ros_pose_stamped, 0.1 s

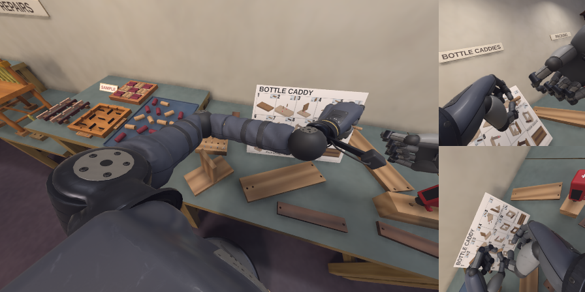R 563 -95 298, 18 92 -34, 73 -36 -59, 7, tips 18 31 107, 18 63 108, 6 44 74, -10 40 66, -21 39 60. L 585 -41 279, 67 -36 -64, -71 -6 -70, 0, tips 17 -37 106, 19 -55 107, 7 -45 64, -10 -42 57, -22 -42 52. Base. Head 40 51. Camera 109 49 567, 48 41 -77, 64 -77 0
right_pose: {position: {x: 0.5626, y: -0.0947, z: 0.2979}, orientation: {x: -0.769, y: -0.283, z: -0.297, w: 0.491}}
right_gripper: {position: 0.0071}
right_thumb: {thumb_x: 0.0176, thumb_y: 0.0311, thumb_z: 0.1066}
right_index: {index_x: 0.0178, index_y: 0.0628, index_z: 0.1075}
right_middle: {middle_x: 0.0062, middle_y: 0.0435, middle_z: 0.0741}
right_ring: {ring_x: -0.0097, ring_y: 0.0402, ring_z: 0.0659}
right_little: {little_x: -0.0212, little_y: 0.0392, little_z: 0.0596}
left_pose: {position: {x: 0.5854, y: -0.0411, z: 0.2794}, orientation: {x: -0.611, y: 0.670, z: -0.398, w: 0.141}}
left_gripper: {position: 0.0000}
left_thumb: {thumb_x: 0.0175, thumb_y: -0.0365, thumb_z: 0.1062}
left_index: {index_x: 0.0188, index_y: -0.0546, index_z: 0.1071}
left_middle: {middle_x: 0.0066, middle_y: -0.0448, middle_z: 0.0645}
left_ring: {ring_x: -0.0100, ring_y: -0.0424, ring_z: 0.0571}
left_little: {little_x: -0.0218, little_y: -0.0416, little_z: 0.0519}
base: {forward: 0.0000, left: 0.0000, turn_left: 0.000}
head: {pan: 0.699, tilt: 0.886}

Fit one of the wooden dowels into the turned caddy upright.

right_pose: {position: {x: 0.5665, y: -0.0800, z: 0.2952}, orientation: {x: -0.767, y: -0.239, z: -0.307, w: 0.510}}
right_gripper: {position: 0.0068}
right_thumb: {thumb_x: 0.0175, thumb_y: 0.0303, thumb_z: 0.1065}
right_index: {index_x: 0.0175, index_y: 0.0630, index_z: 0.1076}
right_middle: {middle_x: 0.0062, middle_y: 0.0438, middle_z: 0.0741}
right_ring: {ring_x: -0.0093, ring_y: 0.0402, ring_z: 0.0660}
right_little: {little_x: -0.0214, little_y: 0.0392, little_z: 0.0589}
left_pose: {position: {x: 0.5851, y: -0.0411, z: 0.2794}, orientation: {x: -0.611, y: 0.670, z: -0.398, w: 0.140}}
left_thumb: {thumb_x: 0.0175, thumb_y: -0.0402, thumb_z: 0.1045}
left_index: {index_x: 0.0198, index_y: -0.0507, index_z: 0.1046}
left_middle: {middle_x: 0.0065, middle_y: -0.0449, middle_z: 0.0646}
left_ring: {ring_x: -0.0101, ring_y: -0.0426, ring_z: 0.0571}
left_little: {little_x: -0.0214, little_y: -0.0416, little_z: 0.0518}
head: {pan: 0.697, tilt: 0.887}
